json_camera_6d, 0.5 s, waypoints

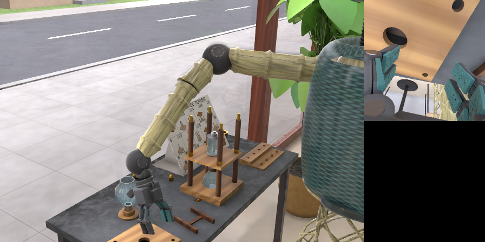R -83 359 1415, 28 95 10, 66 -27 70, 83. Base. Camera 919, 1 -93 -36
{"arm": {"position": [-0.083, 0.359, 1.415], "rotation": [-0.693, 0.135, 0.709, 0.663, -0.268, 0.699], "gripper": 0.083}, "base": [0.000, 0.000, 0.000]}

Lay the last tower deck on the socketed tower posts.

{"arm": {"position": [-0.084, 0.389, 1.425], "rotation": [-0.693, 0.135, 0.709, 0.663, -0.268, 0.699], "gripper": 0.083}, "base": [0.000, 0.000, 0.000]}
